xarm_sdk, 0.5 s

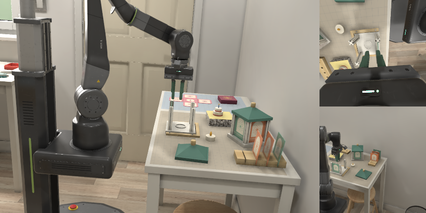R 392 71 148, 0 0 -100, -100 1 0, 20. Base. Camera 377 -1236 517, -4 95 -30, 100 6 6
arm.set_servo_cartesian([392.4, 71.3, 148.1, 179.9, 0.0, -90.5])
arm.set_gripper_position(156)
base.move(0.0, 0.0, 0.0)

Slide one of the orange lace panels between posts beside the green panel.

arm.set_servo_cartesian([503.7, -17.0, 157.9, 180.0, -5.8, -90.5])
